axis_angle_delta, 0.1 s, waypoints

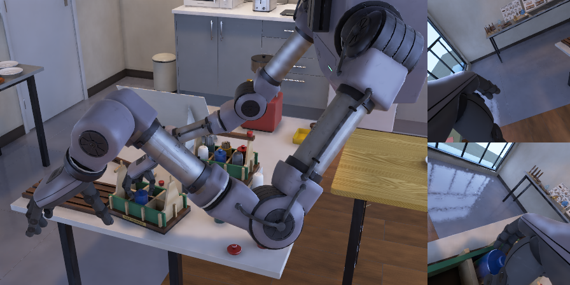R 579 -348 101, 0 -4 -100, 99 15 -1, 43, tips 15 17 124, 23 75 125, 5 76 125, -11 40 65, -27 37 59. L 573 328 478, -9 -16 -98, -98 16 7, 96, tips 15 12 123, 26 -105 124, 5 -106 125, -16 -106 122, -40 -102 103. Base. Camera 327 1019 966, 0 -90 -44, -100 0 -1

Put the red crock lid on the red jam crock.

right position: -1.0 3.0 2.0; rotation: 0.00 0.00 1.00 4.5; gripper: 3.6; thumb: 0.0 0.1 0.0; index: 0.0 0.1 0.0; middle: 0.0 -0.1 0.0; ring: 0.0 0.0 0.1; little: 0.0 0.0 0.1
left position: 0.0 0.0 0.1; rotation: -0.17 -0.40 0.90 0.8
base: 0.0 0.0 0.1
